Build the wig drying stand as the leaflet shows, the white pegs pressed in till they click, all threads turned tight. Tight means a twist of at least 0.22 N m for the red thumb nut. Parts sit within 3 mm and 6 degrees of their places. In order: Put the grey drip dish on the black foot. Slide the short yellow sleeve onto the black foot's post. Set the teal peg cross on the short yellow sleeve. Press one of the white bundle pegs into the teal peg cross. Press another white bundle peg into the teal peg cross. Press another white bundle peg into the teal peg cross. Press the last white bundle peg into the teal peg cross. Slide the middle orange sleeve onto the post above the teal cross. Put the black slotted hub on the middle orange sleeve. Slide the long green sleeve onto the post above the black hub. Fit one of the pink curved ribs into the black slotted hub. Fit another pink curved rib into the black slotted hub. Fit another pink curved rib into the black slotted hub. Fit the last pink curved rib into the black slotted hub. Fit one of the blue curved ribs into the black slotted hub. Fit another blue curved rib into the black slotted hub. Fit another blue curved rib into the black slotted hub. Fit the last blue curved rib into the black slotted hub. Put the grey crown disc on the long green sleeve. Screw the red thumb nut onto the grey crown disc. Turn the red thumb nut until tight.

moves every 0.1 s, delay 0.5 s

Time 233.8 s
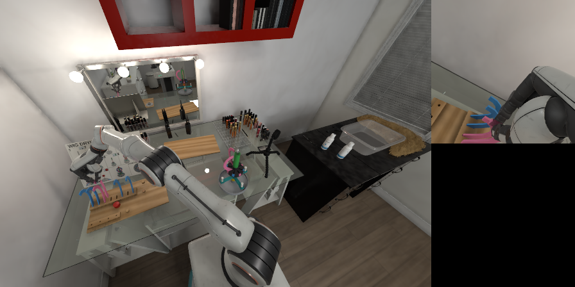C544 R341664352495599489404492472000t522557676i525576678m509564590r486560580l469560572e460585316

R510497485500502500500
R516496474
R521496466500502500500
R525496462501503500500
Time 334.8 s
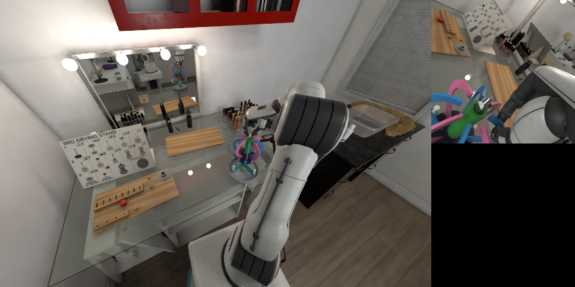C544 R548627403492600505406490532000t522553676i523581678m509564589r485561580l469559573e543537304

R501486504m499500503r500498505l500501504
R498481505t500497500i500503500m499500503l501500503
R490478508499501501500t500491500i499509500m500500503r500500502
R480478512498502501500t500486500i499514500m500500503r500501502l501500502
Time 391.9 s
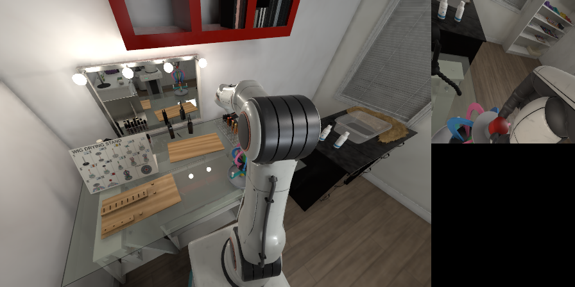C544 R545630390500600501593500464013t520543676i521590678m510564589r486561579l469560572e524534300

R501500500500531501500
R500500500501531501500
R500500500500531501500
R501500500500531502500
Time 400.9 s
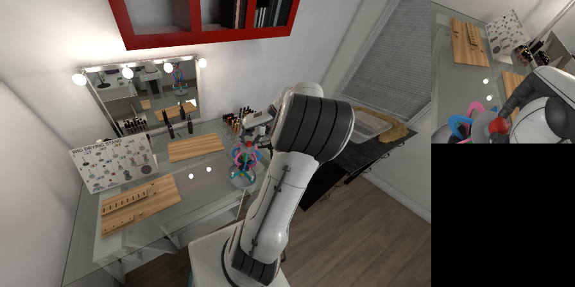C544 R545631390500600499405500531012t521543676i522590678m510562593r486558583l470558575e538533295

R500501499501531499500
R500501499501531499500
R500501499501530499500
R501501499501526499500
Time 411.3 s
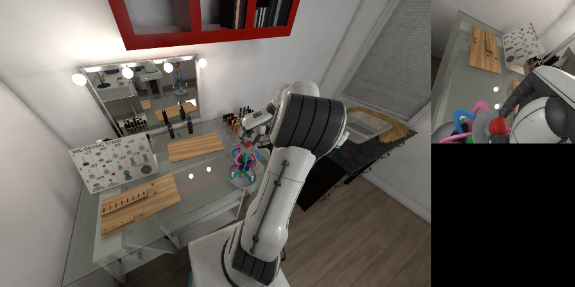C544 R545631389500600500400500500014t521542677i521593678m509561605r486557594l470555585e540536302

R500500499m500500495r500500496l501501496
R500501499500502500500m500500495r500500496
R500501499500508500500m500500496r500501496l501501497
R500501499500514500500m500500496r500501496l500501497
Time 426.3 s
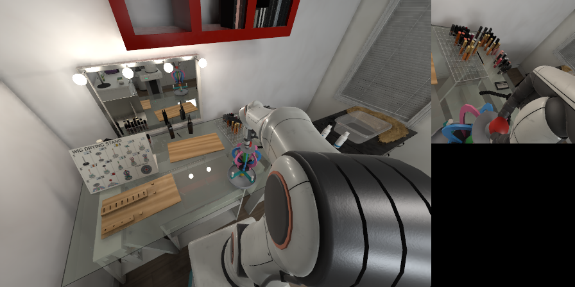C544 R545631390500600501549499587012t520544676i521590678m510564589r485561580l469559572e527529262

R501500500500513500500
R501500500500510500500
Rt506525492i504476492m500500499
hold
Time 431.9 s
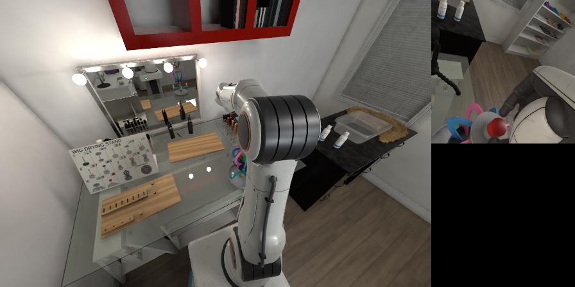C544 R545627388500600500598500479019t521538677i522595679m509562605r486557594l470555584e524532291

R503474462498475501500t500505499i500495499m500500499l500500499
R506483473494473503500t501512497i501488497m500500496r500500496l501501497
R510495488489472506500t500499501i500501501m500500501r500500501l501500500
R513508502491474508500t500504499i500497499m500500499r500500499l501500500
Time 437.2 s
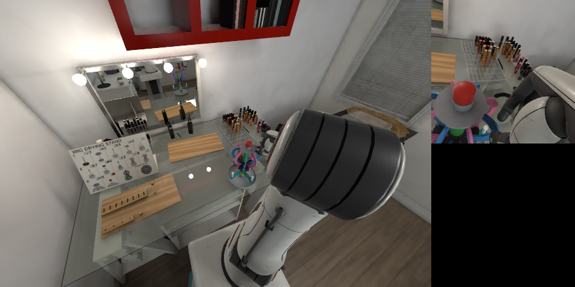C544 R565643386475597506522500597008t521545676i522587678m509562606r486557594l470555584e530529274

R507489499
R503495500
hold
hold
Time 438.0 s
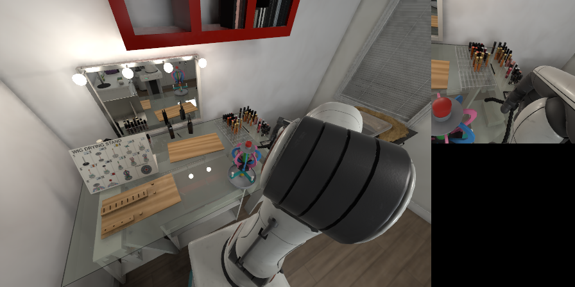C544 R574627385475597506522500597037t521526676i522607678m509562606r486557594l470555584e528529271

hold
hold
hold
hold
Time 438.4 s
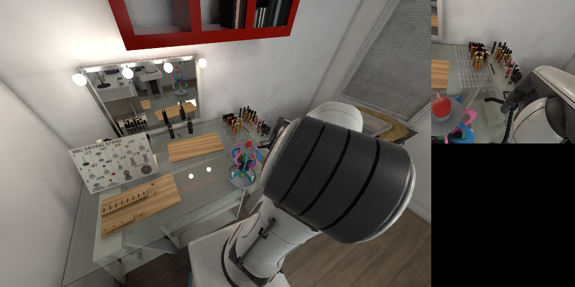C544 R574627385475597506522500597037t521526676i522607678m509562606r486557594l470555584e528529271

hold
hold
hold
hold
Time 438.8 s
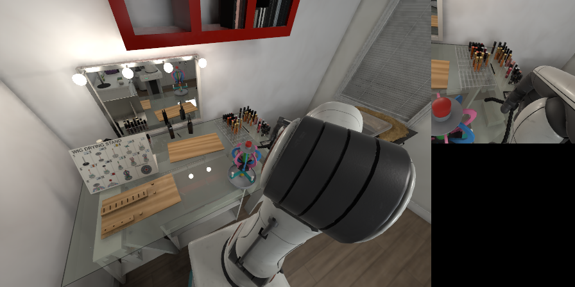C544 R574627385475597506522500597037t521526676i522607678m509562606r486557594l470555584e528529271

done
